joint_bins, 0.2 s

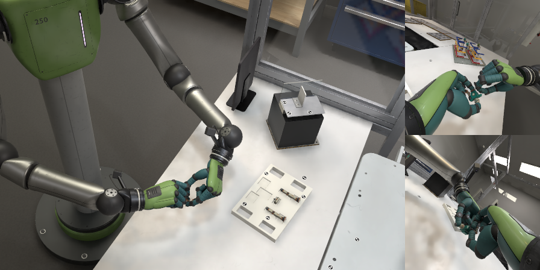R joints 47 15 -57 64 119 -32 -84, 640 93 104, 30 60 -74, 19 73 66, 0, tips 18 36 106, 19 56 107, 6 45 63, -10 43 56, -22 42 50. L joints 32 17 -13 69 78 -65 1, 630 108 98, -21 -81 -55, -97 26 -1, 20, tips 15 -23 124, 15 -70 125, 6 -45 63, -10 -43 56, -22 -42 51. Camera 1221 -334 1241, -51 41 -76, 57 82 6

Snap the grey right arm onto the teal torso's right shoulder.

128 127 128 127 128 128 127 1 128 128 128 128 128 128 128 128 128 128 128 128 128 128 128 128 128 128 128 128 128 128 13 128 128 128 128 128 128 128 128 128 128 128 128 128 128 128
